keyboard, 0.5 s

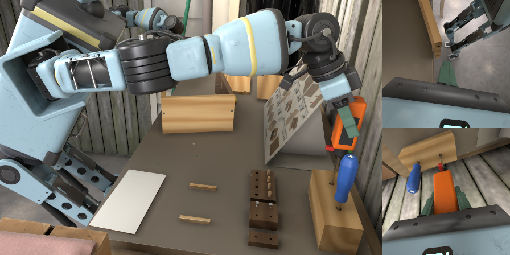R 325 305 592, 48 87 -11, 25 -1 97, 42. L -125 424 1335, -24 80 -55, -92 0 40, 0. Base. Camera 551, 0 46 89, 100 0 0

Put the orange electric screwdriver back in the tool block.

R> d1 f48 x10
